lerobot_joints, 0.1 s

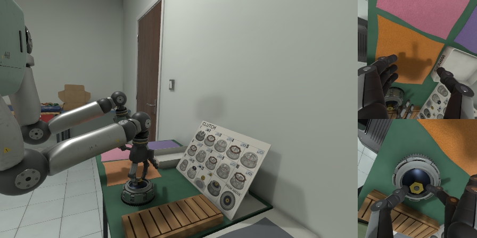R joints 12 -7 -26 91 -5 -104 -10, 485 -9 74, 1 1 -100, 75 67 1, 36, tips 0 -28 145, 23 103 129, 0 26 147, -23 102 129. L joints 4 -6 13 114 -14 -105 -165, 502 277 134, 21 -1 -98, 94 28 20, 86, tips 0 52 145, 23 -50 146, 0 -51 146, -23 -51 147. Torso joints 860. Base. Camera 296 -658 458, 46 86 -19, 89 -46 7
{"right_j1.pos": 11.7, "right_j2.pos": -7.4, "right_j3.pos": -26.1, "right_j4.pos": 91.3, "right_j5.pos": -5.3, "right_j6.pos": -104.3, "right_j7.pos": -9.6, "right_grip.pos": 29, "right_thumb_x.pos": 0.0, "right_thumb_y.pos": -27.9, "right_thumb_z.pos": 144.9, "right_index_x.pos": 23.0, "right_index_y.pos": 102.8, "right_index_z.pos": 129.1, "right_middle_x.pos": 0.0, "right_middle_y.pos": 26.2, "right_middle_z.pos": 146.7, "right_ring_x.pos": -23.0, "right_ring_y.pos": 102.3, "right_ring_z.pos": 129.2, "left_j1.pos": 3.9, "left_j2.pos": -5.8, "left_j3.pos": 13.0, "left_j4.pos": 113.9, "left_j5.pos": -13.6, "left_j6.pos": -104.9, "left_j7.pos": -164.6, "left_grip.pos": 68, "left_thumb_x.pos": 0.0, "left_thumb_y.pos": 52.4, "left_thumb_z.pos": 144.9, "left_index_x.pos": 23.0, "left_index_y.pos": -50.4, "left_index_z.pos": 146.5, "left_middle_x.pos": 0.0, "left_middle_y.pos": -51.4, "left_middle_z.pos": 146.4, "left_ring_x.pos": -23.0, "left_ring_y.pos": -50.9, "left_ring_z.pos": 146.7, "t1.pos": 859.9, "forward.pos": 0.0, "left.pos": 0.0, "turn_left.pos": 0.0}

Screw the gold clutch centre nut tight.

{"right_j1.pos": 11.6, "right_j2.pos": -7.6, "right_j3.pos": -25.7, "right_j4.pos": 91.3, "right_j5.pos": -5.6, "right_j6.pos": -104.6, "right_j7.pos": -34.7, "right_grip.pos": 29, "right_thumb_x.pos": 0.0, "right_thumb_y.pos": -28.0, "right_thumb_z.pos": 144.8, "right_index_x.pos": 23.0, "right_index_y.pos": 102.6, "right_index_z.pos": 128.9, "right_middle_x.pos": 0.0, "right_middle_y.pos": 26.6, "right_middle_z.pos": 146.7, "right_ring_x.pos": -23.0, "right_ring_y.pos": 101.6, "right_ring_z.pos": 129.9, "left_j1.pos": 3.9, "left_j2.pos": -5.8, "left_j3.pos": 13.0, "left_j4.pos": 113.9, "left_j5.pos": -13.5, "left_j6.pos": -105.0, "left_j7.pos": -164.6, "left_grip.pos": 68, "left_thumb_x.pos": 0.0, "left_thumb_y.pos": 53.4, "left_thumb_z.pos": 144.8, "left_index_x.pos": 23.0, "left_index_y.pos": -50.1, "left_index_z.pos": 146.4, "left_middle_x.pos": 0.0, "left_middle_y.pos": -51.0, "left_middle_z.pos": 146.4, "left_ring_x.pos": -23.0, "left_ring_y.pos": -51.3, "left_ring_z.pos": 146.6, "t1.pos": 859.4, "forward.pos": 0.0, "left.pos": 0.0, "turn_left.pos": 0.0}
